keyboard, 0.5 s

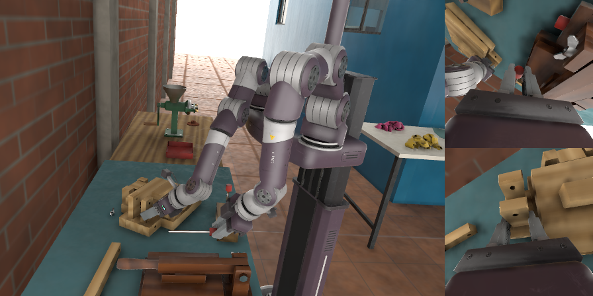R -181 614 956, -71 64 30, 39 0 92, 39. L 45 536 776, -48 80 36, 6 44 -90, 20. Base. Camera 683, 4 35 94, 99 -10 0

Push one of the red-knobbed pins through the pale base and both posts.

R> d1 z17 L> x20
